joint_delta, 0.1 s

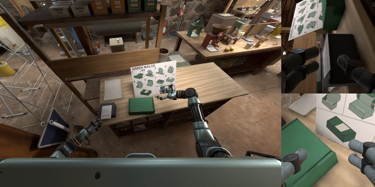R joints 12 14 86 65 -72 35, 576 -151 1007, 40 74 -54, 80 -57 -18, 58, tips 0 -38 145, 12 37 146, -12 37 147. L joints -34 35 87 151 -48 -132, 364 296 943, 75 -65 -14, -10 9 -99, 26, tips 0 22 146, 12 -21 147, -12 -21 147. Torso joints 865. Base. Head 0 53. Camera 125 1 1619, 60 0 -80, 0 -100 0

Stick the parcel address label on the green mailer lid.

R500500500500500500501t500500500i500501500m500501500 L550478476443499546501t500500500i500500500m500500500 B500500500
